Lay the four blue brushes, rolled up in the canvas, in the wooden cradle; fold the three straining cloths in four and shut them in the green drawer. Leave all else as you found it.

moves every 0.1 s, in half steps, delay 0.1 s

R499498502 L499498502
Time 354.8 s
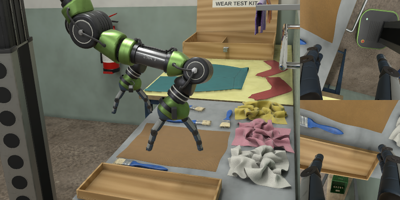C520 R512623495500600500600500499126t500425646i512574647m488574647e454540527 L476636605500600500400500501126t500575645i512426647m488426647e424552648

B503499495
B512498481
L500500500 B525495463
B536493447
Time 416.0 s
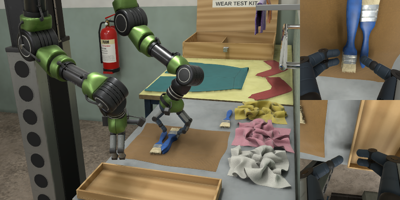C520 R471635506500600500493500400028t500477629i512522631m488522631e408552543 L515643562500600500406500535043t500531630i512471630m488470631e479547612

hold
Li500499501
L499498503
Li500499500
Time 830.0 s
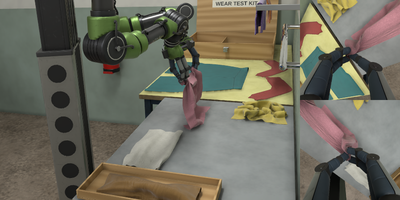C520 R526604598526596496551483416000t500490644i512502645m488502643e464553521 L541605641538593504418535455000t500506645i512494647m488494646e449552636

R447566515505510516500 L449564517499484520500
R449566517505512516500 L451566517499484520500
R449566515505512516500 L449566519499484520500
R449566515505512516500 L449566519497484520500
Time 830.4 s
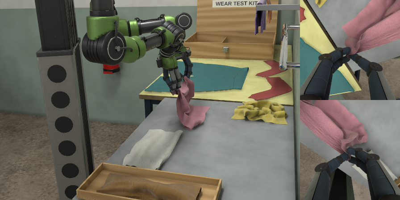C520 R518615601516599497547489412000t500490644i512502645m488502643e464553520 L533615644527596506419526448000t500506645i512494647m488494646e448552635

R449566515505510516500 L449566519497484518500
R449566515505510518500 L451566517497484518500
R449568517505510516500 L451566517499484518500
R451568515503510514500 L451568517499484518500
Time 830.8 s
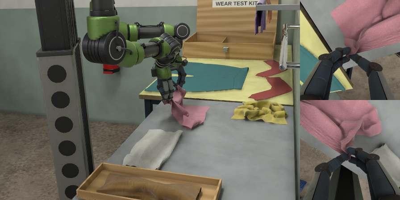C520 R510626604507600498542496409000t500490644i512502645m488502643e464553520 L525626647516599506422516440000t500506645i512494647m488494646e448552634

R451568515503510510500 L453566519497484518500
R455562512502508506500 L457562518495484514500
R459556510502506502500 L461556516495486512500
R467544508500504500500 L469544510496488508500
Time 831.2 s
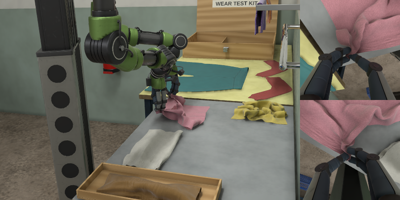C520 R502637606500600500537500407000t500490644i512502645m488502643e466553521 L517637650506600505426508433000t500506645i512494647m488494646e449552633

R474534507500504500500 L476532507498490506500
L486518503498494504500
hold
hold
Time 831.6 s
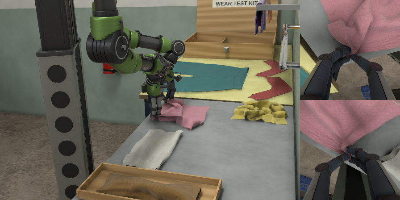C520 R498643608500600499535499406000t500490644i512502645m488502643e467553522 L513643651502600504430504429000t500506645i512494647m488494646e451552633

L498500500
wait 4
R500502500
hold
hold
